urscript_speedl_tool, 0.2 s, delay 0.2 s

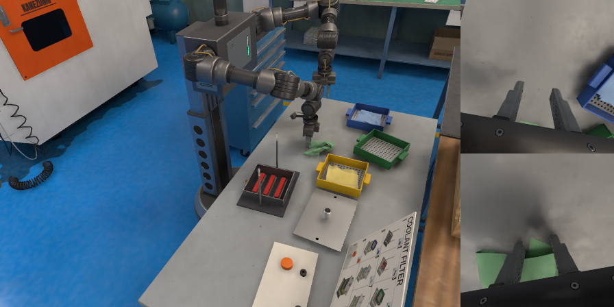R 293 1027 1273, 0 100 0, 33 0 94, 39. L 395 892 1487, 0 100 0, 97 0 -24, 40. Base. Camera 1041, -6 64 77, 100 9 0

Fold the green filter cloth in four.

speedl(in_tool([0.000, 0.000, 0.000, 0.00, 0.00, 0.00]), a=5) # right
rq_move(175) # right
speedl(in_tool([0.000, 0.000, 0.000, 0.00, 0.00, 0.00]), a=5) # left
rq_move(162) # left
set_base([0.000, 0.000, 0.00])
